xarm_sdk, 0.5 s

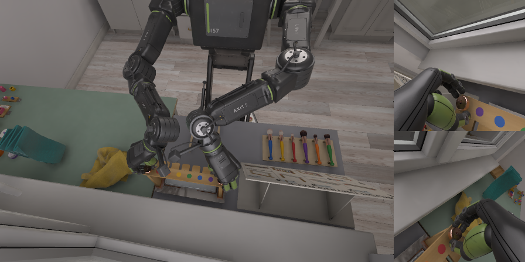R 635 -193 216, 0 0 -100, 38 -93 0, 19, tips 15 29 124, 24 63 125, 6 62 125, -10 43 56, -22 42 51. L 631 56 215, 0 0 -100, -65 -76 0, 33, tips 15 -23 124, 24 -71 125, 6 -71 126, -10 -41 66, -21 -39 59. Base. Camera 819 71 871, -46 -17 -87, -20 98 -8
right.set_servo_cartesian([635.1, -192.6, 216.3, -179.9, 0.0, 22.2])
right.set_gripper_position(168)
right.move_thumb(15.2, 28.6, 124.3)
right.move_index(23.9, 63.1, 125.3)
right.move_middle(5.8, 62.2, 125.2)
right.move_ring(-9.8, 42.9, 55.9)
right.move_little(-21.7, 41.6, 51.1)
left.set_servo_cartesian([630.9, 56.2, 215.3, -179.8, 0.1, -40.7])
left.set_gripper_position(292)
left.move_thumb(14.9, -22.8, 124.2)
left.move_index(23.6, -70.9, 125.1)
left.move_middle(5.9, -70.6, 125.6)
left.move_ring(-10.0, -40.7, 66.4)
left.move_little(-21.2, -39.5, 59.2)
base.move(0.0, 0.0, 0.0)

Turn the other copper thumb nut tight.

right.set_servo_cartesian([634.0, -192.3, 218.5, -179.9, 0.0, 34.8])
right.set_gripper_position(297)
right.move_thumb(15.0, 20.6, 124.7)
right.move_index(23.9, 71.7, 125.4)
right.move_middle(5.8, 71.8, 125.4)
right.move_ring(-9.8, 41.9, 57.9)
right.move_little(-21.7, 40.6, 53.1)
left.set_servo_cartesian([630.6, 57.6, 215.2, -180.1, -0.3, -43.7])
left.set_gripper_position(65)
left.move_thumb(15.8, -34.2, 122.8)
left.move_index(23.0, -61.2, 124.7)
left.move_middle(5.9, -62.8, 123.9)
left.move_ring(-9.9, -40.7, 65.4)
left.move_little(-20.9, -39.5, 59.3)
